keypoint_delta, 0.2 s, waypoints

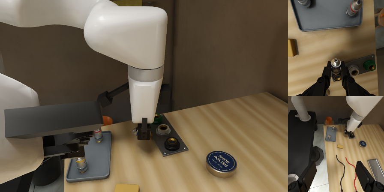R -108 120 132, 1 69 73, 98 -15 13, 89. L -12 333 440, -6 100 6, 0 -6 100, 23. Camera 409, -2 48 88, 100 4 0

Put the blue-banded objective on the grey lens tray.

R500500500500500500500500500 L508487496459495480457493526
